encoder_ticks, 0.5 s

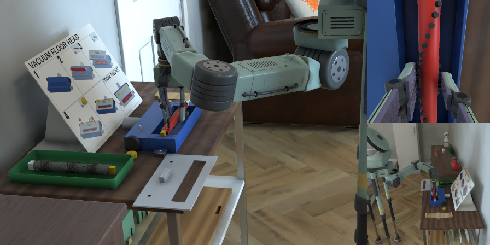R joints -60 96 79 121 -101 -96 27, 631 -11 54, 0 0 -100, -100 0 0, 29. Torso joints 548. Base. Camera 123 1524 696, 28 -88 -38, -96 -27 -8
1368,3144,2944,3427,895,955,2357,29,548,0,0,2048

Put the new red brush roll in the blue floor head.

1367,3135,2956,3432,909,961,2355,0,548,0,0,2048
